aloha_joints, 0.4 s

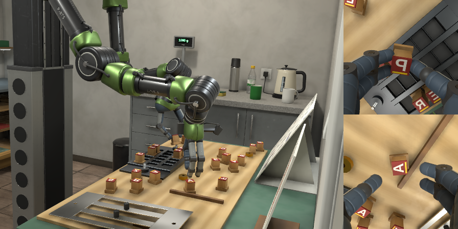R joints 4 31 57 30 -111 55, 609 -209 85, 2 -3 -100, 59 -81 3, 48, tips 0 -33 145, 12 32 147, -12 32 147. L joints -20 -1 104 35 -101 65, 462 19 115, 34 -11 -94, -70 -70 -17, 19, tips 0 19 145, 12 -17 147, -12 -18 147. Torso joints 766. Base. Camera 937 -1173 442, -37 91 -19, 92 39 5
[-0.348, -0.011, 1.819, 0.613, -1.762, 1.127, 0.15, 0.000, 0.019, 0.145, 0.012, -0.017, 0.147, -0.012, -0.018, 0.147, 0.067, 0.537, 0.988, 0.530, -1.936, 0.964, 0.38, 0.000, -0.033, 0.145, 0.012, 0.032, 0.147, -0.012, 0.032, 0.147, 0.766, 0.000, 0.000, 0.000]

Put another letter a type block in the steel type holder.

[-0.495, 0.159, 1.588, 0.602, -1.432, 2.005, 0.03, 0.000, 0.008, 0.141, 0.012, -0.006, 0.143, -0.012, -0.008, 0.143, 0.067, 0.537, 0.989, 0.529, -1.934, 0.965, 0.38, 0.000, -0.033, 0.145, 0.012, 0.033, 0.146, -0.012, 0.033, 0.147, 0.766, 0.000, 0.000, 0.000]
